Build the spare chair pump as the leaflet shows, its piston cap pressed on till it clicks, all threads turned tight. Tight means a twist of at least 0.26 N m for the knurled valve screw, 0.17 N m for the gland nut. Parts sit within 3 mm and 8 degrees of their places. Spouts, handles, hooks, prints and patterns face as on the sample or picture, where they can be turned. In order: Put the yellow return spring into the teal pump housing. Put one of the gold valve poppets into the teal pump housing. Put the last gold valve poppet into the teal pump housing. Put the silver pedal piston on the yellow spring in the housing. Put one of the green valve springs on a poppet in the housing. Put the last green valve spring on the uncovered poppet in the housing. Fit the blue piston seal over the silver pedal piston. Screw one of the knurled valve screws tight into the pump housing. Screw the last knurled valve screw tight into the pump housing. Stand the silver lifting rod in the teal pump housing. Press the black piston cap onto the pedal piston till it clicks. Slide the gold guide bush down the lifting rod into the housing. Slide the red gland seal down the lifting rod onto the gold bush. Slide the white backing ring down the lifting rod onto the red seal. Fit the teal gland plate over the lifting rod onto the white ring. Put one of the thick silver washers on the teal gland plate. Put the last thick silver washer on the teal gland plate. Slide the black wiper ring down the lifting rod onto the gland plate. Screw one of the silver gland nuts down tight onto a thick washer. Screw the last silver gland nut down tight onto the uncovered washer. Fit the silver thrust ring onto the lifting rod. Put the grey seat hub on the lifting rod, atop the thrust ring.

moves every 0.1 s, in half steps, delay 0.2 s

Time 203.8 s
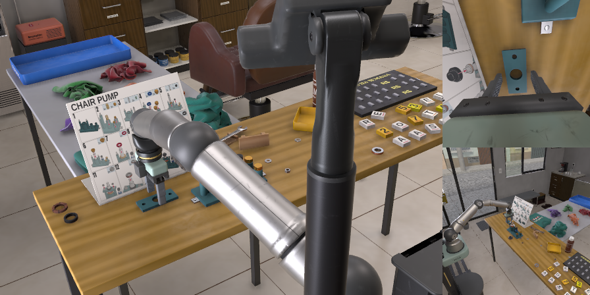C530 R439709547500600500553500415062e476624469

hold
hold
hold
R500500500501500501460
R500500500501500501460
R500500500500500500460
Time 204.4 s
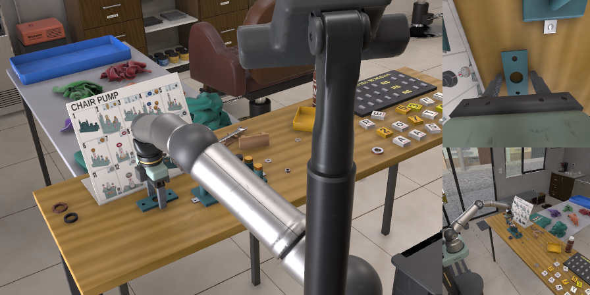C530 R439712547500600500553500415062e476625470

R500500500497502500490
R500494500500502500490
R500486500500500500490
R500468500
R503448500
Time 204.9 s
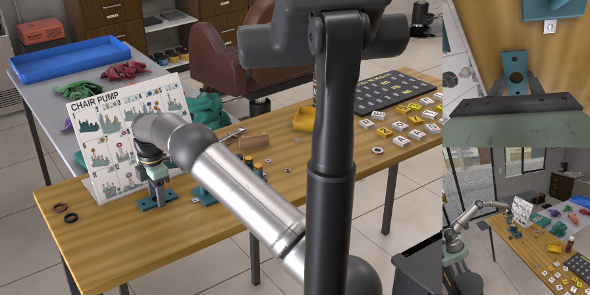C530 R439712547500600500552500414047e476625469

R506424500
R509408503
R516402504
R524402504
R536406506
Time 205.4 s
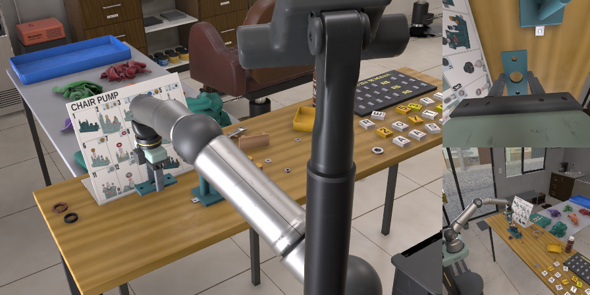C530 R440696547500600500552500415047e479618468

R553416509
R570434514
R585454515500502500500
R592472516
R595482516e532472498
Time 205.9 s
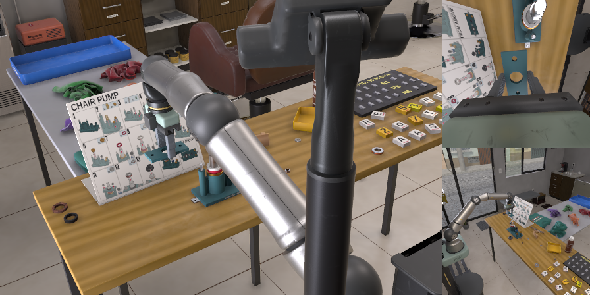C530 R452672549500600500552500415047e487607466

R588490515500502500500
R575498514
R554504510
R531510505
R513508501
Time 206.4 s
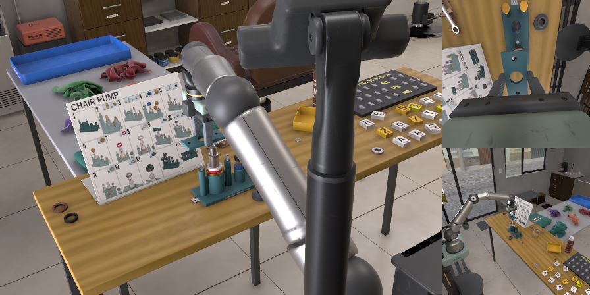C530 R476668553500600500551500414047e496600466

hold
hold
R500500500
hold
hold
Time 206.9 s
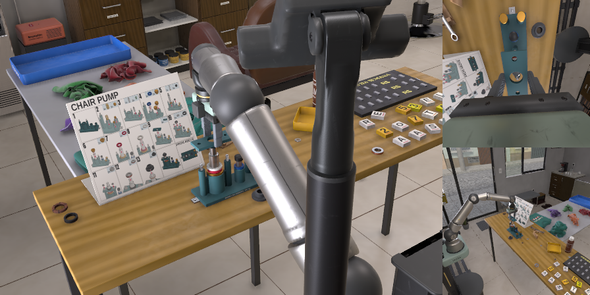C530 R480670554500600500551500414047e498599466

hold
R500506500
R500518500
R499530499
R499536499
R500532500500498500500
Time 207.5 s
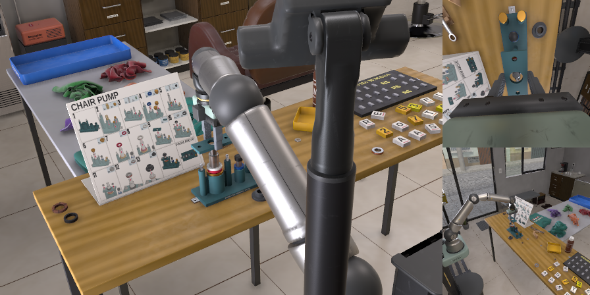C530 R481673554500600500551500414047e497600466

R501524499
R501520499
R500522500
R500520500
R500518500
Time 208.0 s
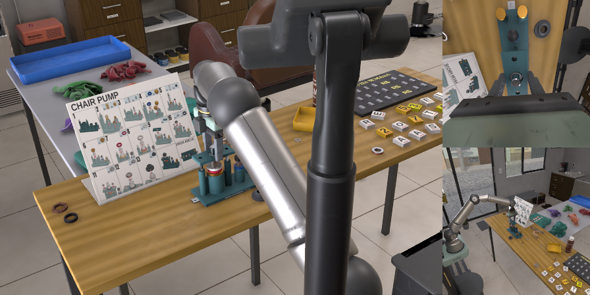C530 R480682554500600500551500414047e496601467

R500516500
R500516500
R500514500
R500512500
hold
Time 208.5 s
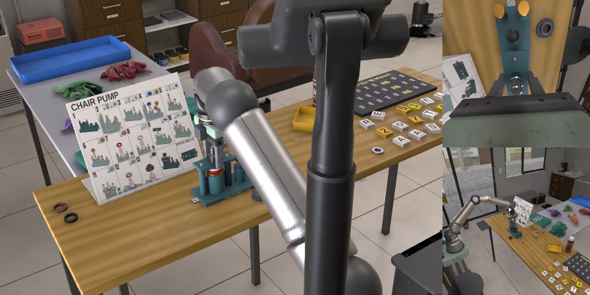C530 R480687554500600500551500414047e495603468

hold
hold
R500500500500500500510
hold
hold
hold
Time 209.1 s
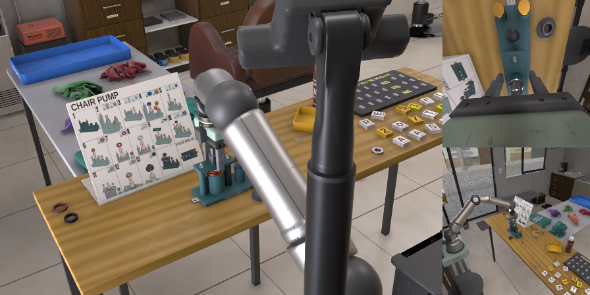C530 R480688554500600500551500414057e495603469

R501494499
R501484499
R500464500
R499442501
R501426501500500500494
R504422501
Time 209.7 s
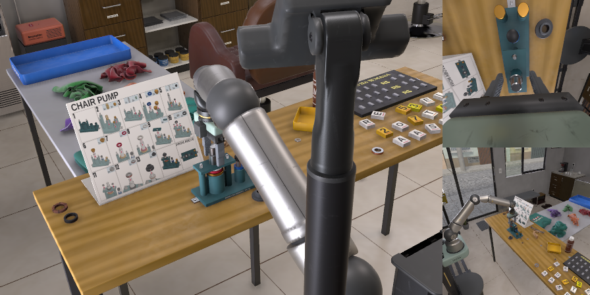C530 R480683554500600500551500414057e496602468

R504436504500500500483
R506460506500498500500
R504478504
hold
hold
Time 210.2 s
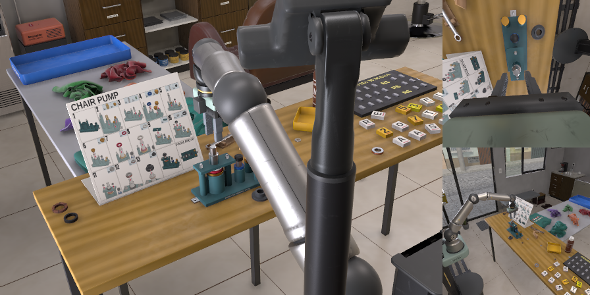C530 R482667555500600500552500415037e499599466

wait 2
B500499500
B500492500
R501500501 B500479500
B500465500
B500453500
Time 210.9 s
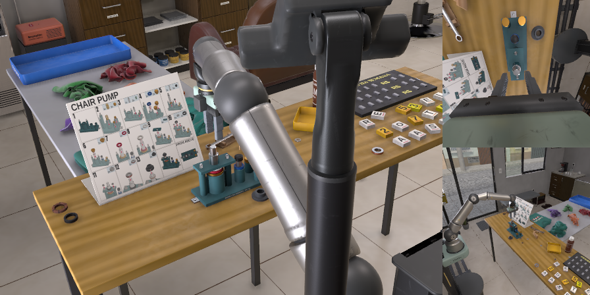C530 R482666555500600500552500415037e500598467

B500445500
B499442500
B499442500
B500447500
B500455500
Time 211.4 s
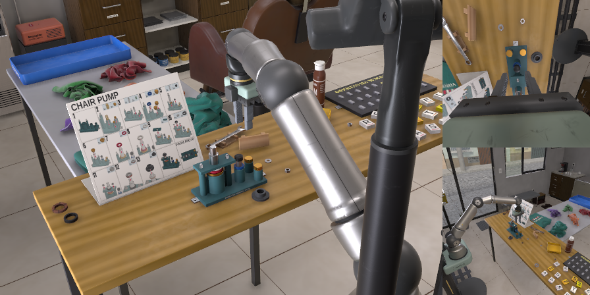C530 R505666569500600500552500415037e523599480

B500466500
B500480501
B500493500
hold
hold
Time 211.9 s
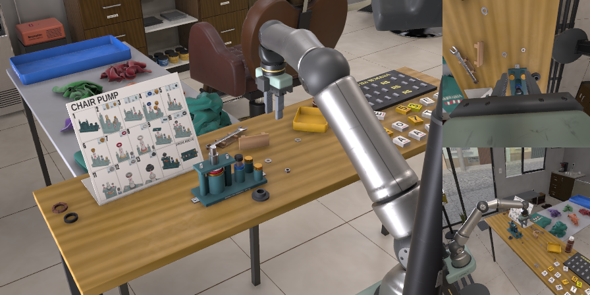C530 R524666580499600500552500415037e542598491

hold
hold
R499504504500496500500
R497510509500492500500
R495520514500484500500
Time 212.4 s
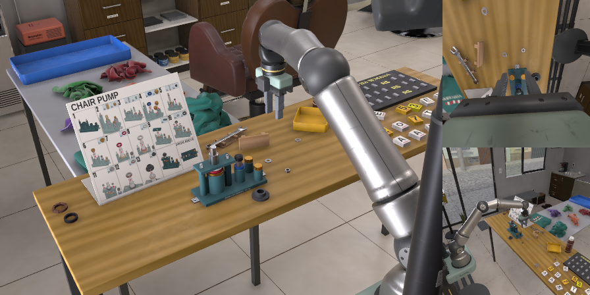C530 R524666580500600500553500415037e542598491

R495530520500476500500
R492538528500468500500
R489544531500464500500
R489552531500464500500
R489560531500464500500
